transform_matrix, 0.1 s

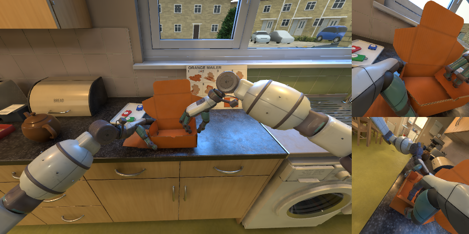R 727 -91 81, 0 0 -100, 3 100 0, 23, tips 26 42 151, 33 83 150, 4 88 148. L 746 94 25, -2 -79 -61, -100 4 -1, 119, tips 20 19 147, 28 -141 143, 6 -139 151. Base. Head 0 34. Camera 228 0 488, 83 0 -56, 0 -100 0
right matrix: -0.999 0.034 0.004 0.727 0.034 0.999 0.001 -0.091 -0.004 0.001 -1.000 0.081; gripper: 0.023; thumb: 0.026 0.042 0.151; index: 0.033 0.083 0.150; middle: 0.004 0.088 0.148
left matrix: -0.028 -0.999 -0.023 0.746 -0.614 0.036 -0.788 0.094 0.789 -0.008 -0.615 0.025; gripper: 0.119; thumb: 0.020 0.019 0.147; index: 0.028 -0.141 0.143; middle: 0.006 -0.139 0.151
base: 0.000 0.000 0.000
head: -0.001 0.593

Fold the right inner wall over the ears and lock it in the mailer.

right matrix: -0.999 0.034 0.003 0.726 0.034 0.999 0.001 -0.091 -0.003 0.001 -1.000 0.098; gripper: 0.018; thumb: 0.027 0.048 0.148; index: 0.036 0.088 0.150
left matrix: -0.025 -0.999 -0.025 0.746 -0.616 0.035 -0.787 0.093 0.787 -0.004 -0.617 0.025; thumb: 0.019 0.015 0.149; index: 0.028 -0.140 0.143; middle: 0.005 -0.135 0.152
head: -0.003 0.593
